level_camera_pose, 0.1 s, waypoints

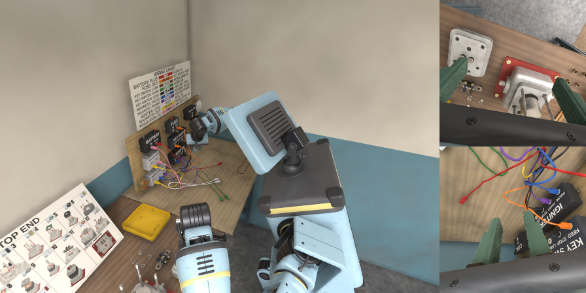R -106 656 1045, -9 88 46, -98 0 -19, 29. L -45 642 371, 0 100 0, -27 0 -96, 110. Base. Camera 870, 2 52 85, 100 -4 0
R474664511491588546402500481029 L489660343500600500473500404110 B500500500

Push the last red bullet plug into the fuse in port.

R499677518520589541410501543029 L489660343500600500472500404110
